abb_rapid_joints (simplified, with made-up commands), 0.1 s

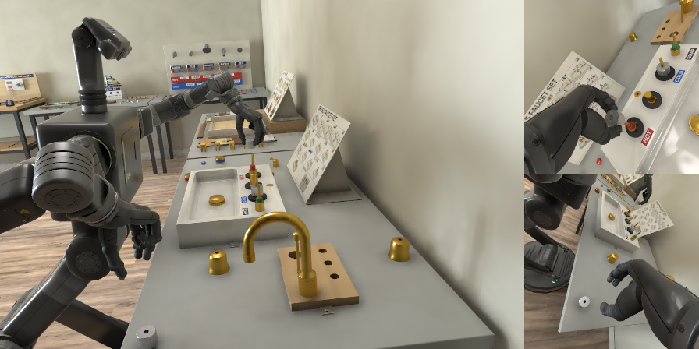R joints 103 125 -78 124 131 -91 -62, 177 -422 178, 1 1 -100, 39 92 1, 42, tips 15 18 124, 24 76 125, 6 76 125, -10 40 66, -22 39 60. L joints 92 71 -65 123 87 -74 22, 429 246 204, 1 0 -100, -86 50 -1, 27, tips 15 -25 124, 24 -66 125, 7 -68 125, -11 -43 56, -22 -42 51. Torso joints 240. Base. Camera 367 -1003 519, 7 94 -33, 99 -10 -6
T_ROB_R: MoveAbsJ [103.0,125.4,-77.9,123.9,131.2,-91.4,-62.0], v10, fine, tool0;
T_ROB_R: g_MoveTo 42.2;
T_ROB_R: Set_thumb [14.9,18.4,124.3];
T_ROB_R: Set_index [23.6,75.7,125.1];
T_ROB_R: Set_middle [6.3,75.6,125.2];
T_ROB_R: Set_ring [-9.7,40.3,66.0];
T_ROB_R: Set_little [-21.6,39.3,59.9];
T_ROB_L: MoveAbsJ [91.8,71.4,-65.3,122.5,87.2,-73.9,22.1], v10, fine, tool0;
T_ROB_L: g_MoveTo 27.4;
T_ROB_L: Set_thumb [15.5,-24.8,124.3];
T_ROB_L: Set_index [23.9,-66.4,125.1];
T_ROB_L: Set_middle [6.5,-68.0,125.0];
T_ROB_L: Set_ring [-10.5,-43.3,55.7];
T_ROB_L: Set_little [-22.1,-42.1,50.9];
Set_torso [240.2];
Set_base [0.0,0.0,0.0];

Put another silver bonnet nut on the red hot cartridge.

T_ROB_R: g_MoveTo 42.1;
T_ROB_R: Set_thumb [15.0,18.5,124.3];
T_ROB_R: Set_index [23.5,74.9,125.2];
T_ROB_R: Set_ring [-9.7,40.4,66.0];
T_ROB_R: Set_little [-21.3,39.4,59.6];
T_ROB_L: MoveAbsJ [91.3,71.6,-65.4,122.6,86.8,-73.4,21.9], v20, fine, tool0;
T_ROB_L: g_MoveTo 12.3;
T_ROB_L: Set_thumb [17.5,-52.8,115.2];
T_ROB_L: Set_index [22.4,-54.2,121.6];
T_ROB_L: Set_middle [5.9,-54.5,119.7];
T_ROB_L: Set_ring [-10.7,-43.6,55.4];
T_ROB_L: Set_little [-21.5,-41.2,51.2];
